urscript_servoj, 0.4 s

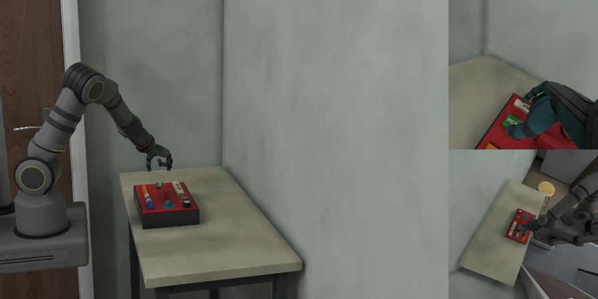R joints 12 25 60 119 95 -27 -61, 420 314 117, -3 40 -92, 100 -1 -3, 34, tips 13 7 104, 13 72 105, 5 37 60. Torso joints 510. Base. Camera 176 -1486 703, 24 93 -28, 97 -25 1
servoj([0.2099, 0.4328, 1.0388, 2.0825, 1.6648, -0.4669, -1.0695])
rq_move(146)
set_thumb([0.013, 0.007, 0.104])
set_index([0.013, 0.072, 0.105])
set_middle([0.005, 0.037, 0.060])
set_torso([0.510])
set_base([0.000, 0.000, 0.0000])

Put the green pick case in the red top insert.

servoj([0.2406, 0.2985, 1.2623, 2.0268, 2.0084, -0.6117, -1.2411])
rq_move(144)
set_index([0.013, 0.071, 0.105])
set_middle([0.005, 0.037, 0.061])
